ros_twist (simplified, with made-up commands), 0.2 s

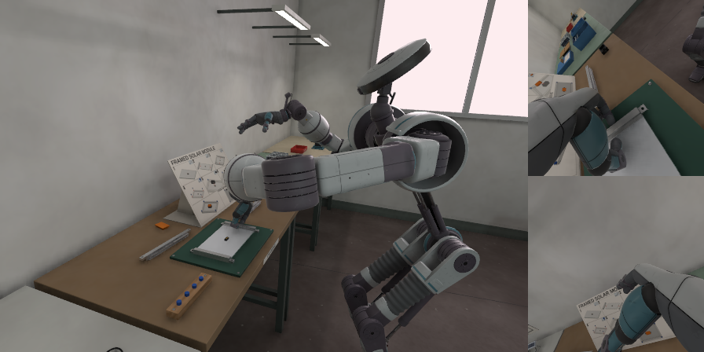R 610 -338 1165, 49 76 -43, 82 -57 -9, 119, tips 21 -14 152, 30 130 154, 6 130 155. L 646 -12 822, 26 16 -95, 26 94 23, 16, tips 24 -32 134, 26 -83 136, 9 -54 93. Camera 549 1076 1385, 0 -95 -30, -100 -1 4

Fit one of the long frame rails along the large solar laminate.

right_twist: {linear: {x: 0.000, y: 0.000, z: 0.000}, angular: {x: 0.00, y: 0.00, z: 0.00}}
right_gripper: {position: 0.119}
right_thumb: {thumb_x: 0.000, thumb_y: 0.000, thumb_z: 0.000}
right_index: {index_x: 0.000, index_y: 0.000, index_z: 0.000}
right_middle: {middle_x: 0.000, middle_y: 0.000, middle_z: 0.000}
left_twist: {linear: {x: -0.005, y: -0.026, z: 0.071}, angular: {x: -0.04, y: -0.01, z: -0.13}}
left_gripper: {position: 0.016}
left_thumb: {thumb_x: 0.000, thumb_y: 0.000, thumb_z: 0.000}
left_index: {index_x: 0.000, index_y: 0.000, index_z: 0.000}
left_middle: {middle_x: 0.000, middle_y: 0.000, middle_z: 0.000}
